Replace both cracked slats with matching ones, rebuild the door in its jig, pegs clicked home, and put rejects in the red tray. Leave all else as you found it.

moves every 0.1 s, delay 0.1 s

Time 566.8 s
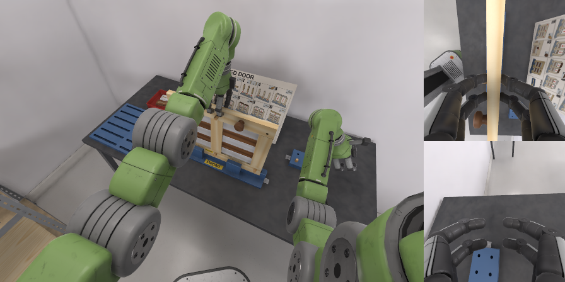C552 R630659351565576489466515407024t519480631i518520631m482520631r482480631e562628287 L507617379500600500544500590015t518514645i518483646m482483645r482514645e479572308 E491552

R477512513499491516500 Li501544471m501543470r501459472
R477512513499490517500 Li501544471m501543470r501459472
R477512514500490517500 Li501544471m501543470r501459472
R477511514500491517500 Li501544471m501543470r501459472
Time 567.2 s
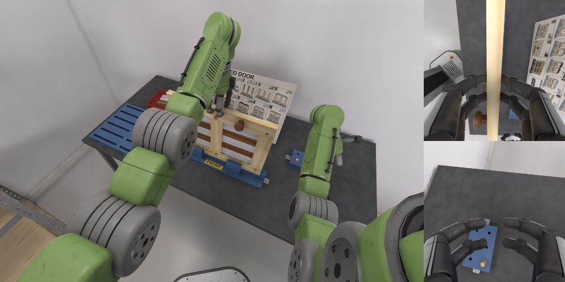C552 R620665358546589495477507403024t519480631i518520631m482520631r482480631e563626290 L507617379500600500544500590015t518514645i518483646m482483645r482514645e479572308 E491552

R477512513500491517500 Li501544471m501543470r501459472
R477512513500490517500 Li501544471m501543470r501459472
R478512513500490517500 Li501544471m501543470r501459472
R477512514500491517500 Li501544471m501543470r501459472
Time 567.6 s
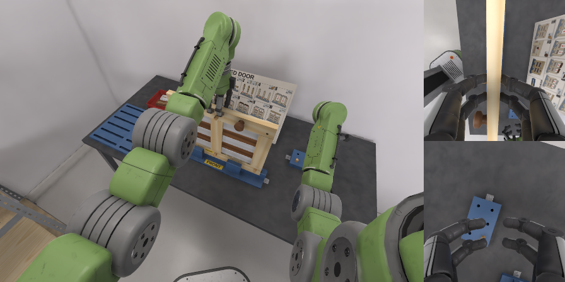C552 R610671364524597499490501401024t519480631i518520631m482520631r482480631e566623293 L507617379500600500544500590015t518514645i518483646m482483645r482514645e479572308 E491552

R477512514500491517500 Li501544471m501543470r501459472
R477513514500490517500 Li501544471m501543470r501459472
R477515513500490517500 Li501544471m501543470r501459472
R481520511500492514500 Li501544471m501543470r501459472
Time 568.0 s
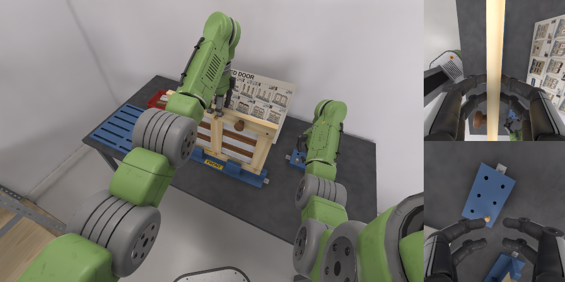C552 R600677371499600499504499400024t519480631i518520631m482520631r482480631e569620299 L507617379500600500544500590015t518514645i518483646m482483645r482514645e479572308 E491552

R486526508500495510500 Li501544471m501544470r501459473
R492528504501497506500
R496523500
R499515498
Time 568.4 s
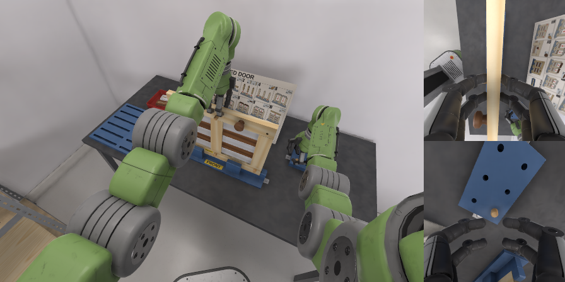C552 R594688374486599498511499401024t519480631i518520631m482520631r482480631e572617304 L507617378500600500544500590015t518514645i518483646m482483645r482514645e479572308 E491552

hold
hold
hold
R499499499500500500500
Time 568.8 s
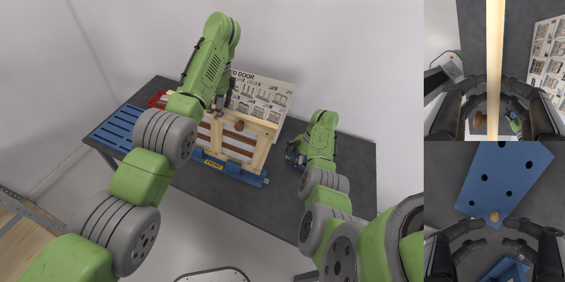C552 R594691374486599499511500401024t519480631i518520631m482520631r482480631e572618304 L507617379500600500544500590015t518514645i518483646m482483645r482514645e479572308 E491552

hold
hold
R500502498
R500505497
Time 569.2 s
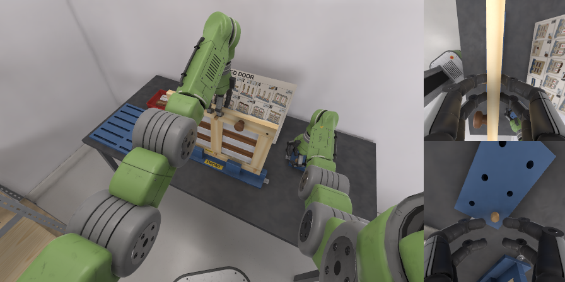C552 R594691374486599498511500401024t519480631i518520631m482520631r482480631e572618304 L507617379500600500544500590015t518514645i518483646m482483645r482514645e479572308 E491552

R499506497
R499505498
R499503498
hold
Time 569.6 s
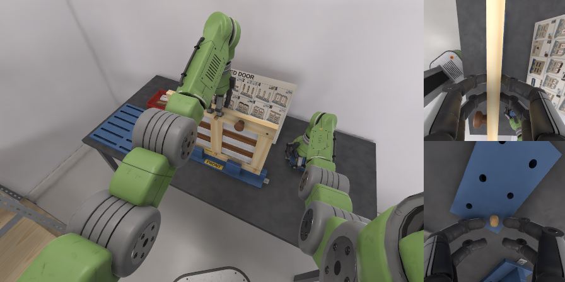C552 R594694374486599498511500401024t519480631i518520631m482520631r482480631e572618305 L507617379500600500544500590015t518514645i518483646m482483645r482514645e479572308 E491552

hold
Rt500504500i500496499m500497500r500503500
Rt500506500i500494499m500495500r500505500
Rr500505500
Rt500503500i500495500m500495500r500505500
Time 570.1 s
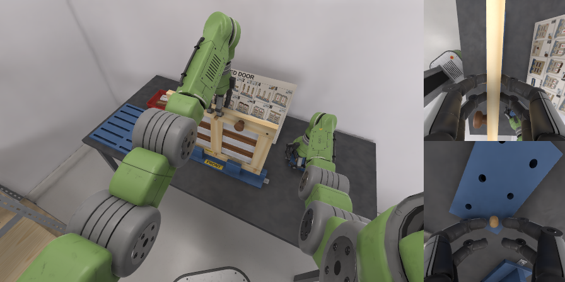C552 R594695374486599498511500401018t519483631i518518631m482518631r482482631e572618304 L507617379500600500544500590015t518514645i518483646m482483645r482514645e479572308 E491552

Rt500502500i500495500m500495500r500505500
Rt500502500i500495500m500495500r500505500
Rt500498500i500501500m500495500r500505500
Ri500501500m500495500r500505500
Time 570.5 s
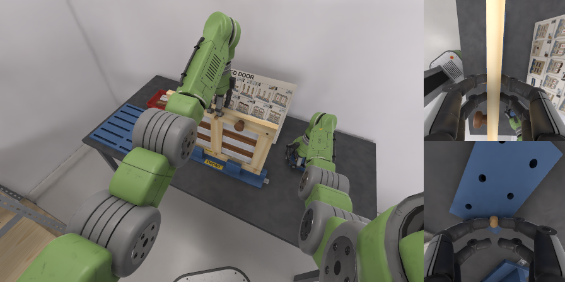C552 R594695374486599498511500401011t519486631i518513631m482512631r482488631e572618304 L507617379500600500544500590015t518514645i518483646m482483645r482514645e479572308 E491552

Rm500495500r500505500
Rm500495500r500505500
Rt500509496i500488494m500490494r500510494
Rt500504500i500497500m500498500r500503500
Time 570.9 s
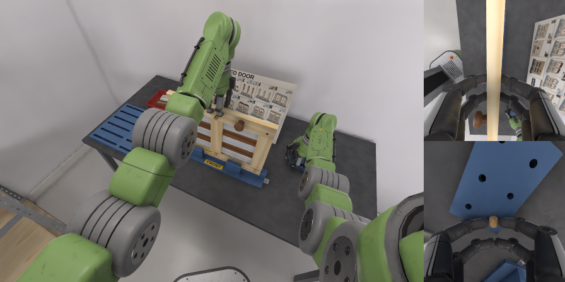C552 R594695374486599498511500401014t519484631i518514631m482507631r482493631e572618304 L507617379500600500544500590015t518514645i518483646m482483645r482514645e479572308 E491552

Rt500502499i500498499m500497498r500503498
Rt500509495i500487492m500486491r500514491
Rt500516489i500476483m500476481r500524481
Rt500519486i500472478m500472476r500528475
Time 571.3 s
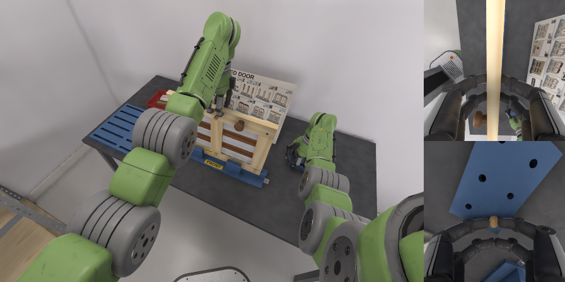C552 R594695374486599498511500401009t519487630i518512630m482506630r482494631e572618304 L507617379500600500544500590015t518514645i518483646m482483645r482514645e479572308 E491552

Rt500518487m500473477r500527476
Rt500519487i500472478m500472477r500528476
hold
hold
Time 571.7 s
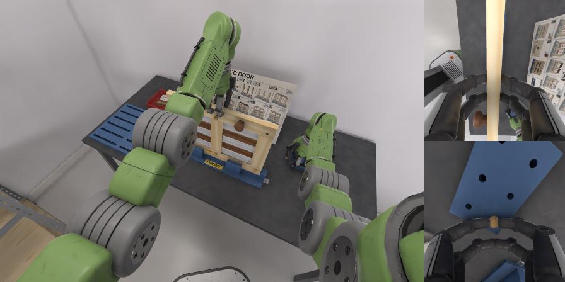C552 R594695374486599498511500401008t519488630i518512630m482505630r482495630e572618304 L507617379500600500544500590015t518514645i518483646m482483645r482514645e479572308 E491552

hold
hold
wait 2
R499491498
R499482498
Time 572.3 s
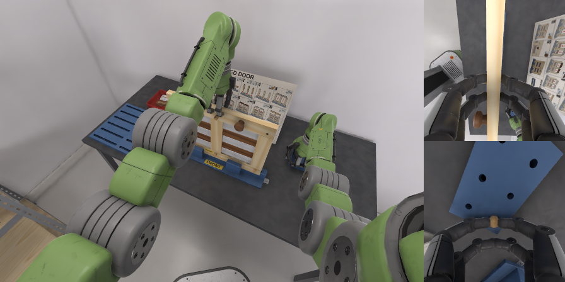C552 R594695374486599498511500401008t520488630i518512630m482504630r482495630e572618304 L507617379500600500544500590015t518514645i518483646m482483645r482514645e479572308 E491552

R499476498
R499473496
R497469489501499496500
R494468480503498491500
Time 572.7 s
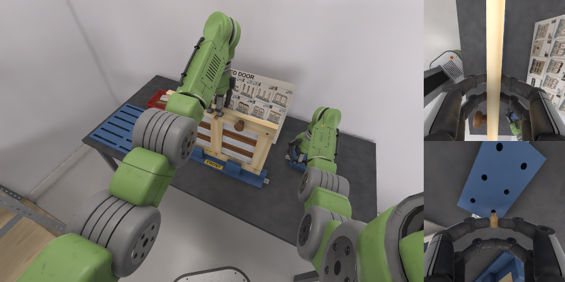C552 R594686373487599499511501401008t520488630i518512630m482504630r482495630e571619303 L507617378500600500544500590015t518514645i518483646m482483645r482514645e479572308 E491552

R490473471505497487500
R487480465506497485500 L498498497
R485484464506496484500
R485484464506496483500
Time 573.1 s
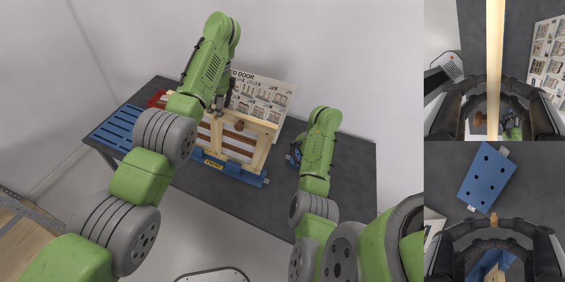C552 R591675363503600507515506401008t520488630i518512630m482504630r482495630e562627287 L507617379500600499544501590015t518514645i518483646m482483645r482514645e479571308 E491552

R484485465506497483500i501471477m500473476
R482485466506497483500
R478484468505496483500
R475483469505496482500t498519486i501471477
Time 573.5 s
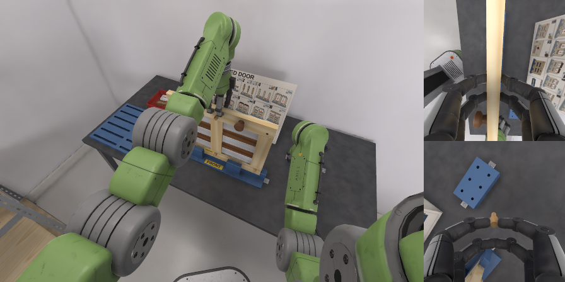C552 R586668349527595518522512403008t520488630i518512630m482504630r482495630e552634267 L507617379500600500544500590015t518514645i518483646m482483645r482514645e479571308 E491552

R470482471506496482500i501471477
R465482474506496483500i501471477
R462481480506495484500i501471477
R462481485506493484500t502519487i501471478
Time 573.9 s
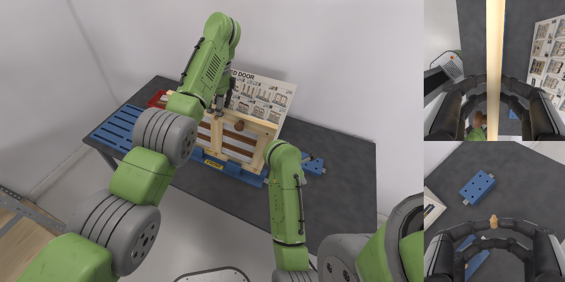C552 R574660338548583528531514406008t516488630i518512630m482504630r482495630e548636248 L507617379500600500544500590015t518514645i518483646m482483645r482514645e480571309 E491552

R466482490506491485500i501471478
R471483494507490486500
R475483497507489487500t501519486i501471477
R477483497507488487500
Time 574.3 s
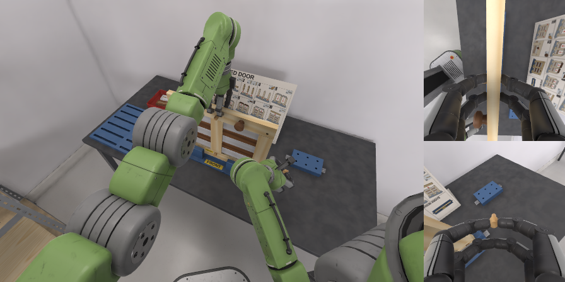C552 R560652334561568542545514412007t518488631i518512631m482504630r482495630e552635241 L507617379500600500544500590015t518514645i518483646m482483645r482514645e480571309 E491552

R479483498507488488500
R480483499508488488500
R482483500508487488500
R483484500507487488500
